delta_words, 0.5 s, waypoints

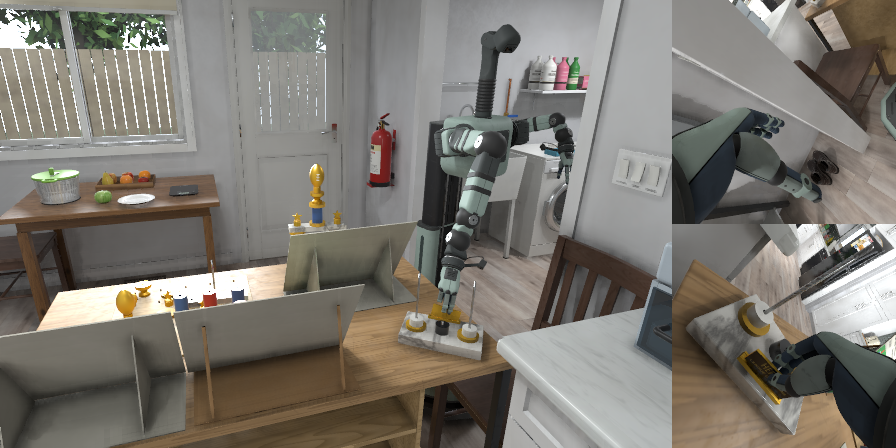R 323 656 1089, -13 99 -1, -32 -5 -95, 0, tips 13 32 105, 21 45 105, 5 45 105, -8 36 48. L 988 460 1831, 1 100 0, 4 0 100, 81, tips 13 10 103, 18 -89 104, 3 -90 105, -11 -90 102. Base. Camera 1507, 0 34 94, 100 -1 0

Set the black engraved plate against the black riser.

R left 4 down 8 away 1 tipnear 3 tipright 6 close 1t501508497i499496499m500497499r500500500 L left 1 B500500500
